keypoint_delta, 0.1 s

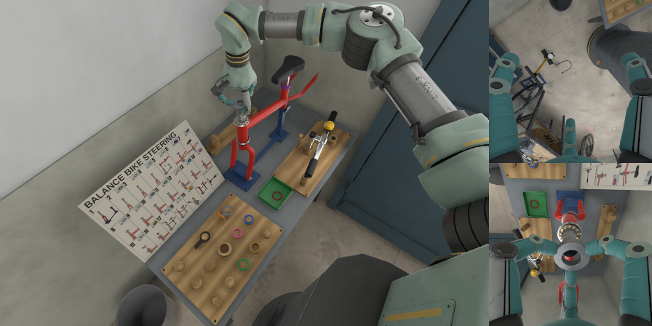R -29 522 567, 0 100 0, -39 0 92, 39, tips 0 -26 132, 24 15 132, -24 15 132. L -306 303 -157, 0 100 0, 57 0 82, 142, tips 0 82 147, 71 -41 147, -71 -41 147. Base. Camera 897, -3 82 57, 100 3 0

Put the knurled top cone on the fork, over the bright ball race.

R501500500494501513505500486t500516490i481488489m520487486 L500500500 B500500500
